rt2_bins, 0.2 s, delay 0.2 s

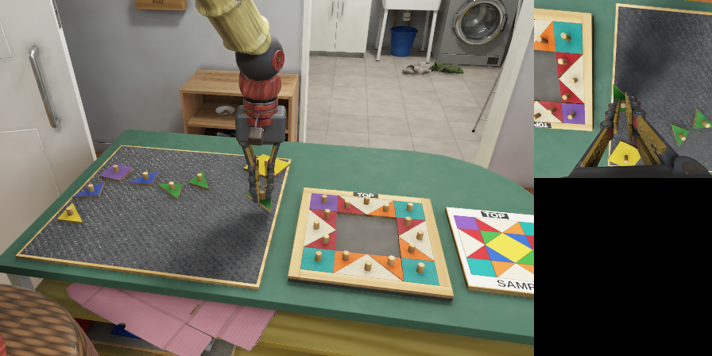R 588 -233 928, 0 0 -100, -17 99 0, 10. Camera -114 -404 1430, 82 19 -55, 22 -98 -1

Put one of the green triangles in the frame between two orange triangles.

0 120 91 128 129 128 68 239
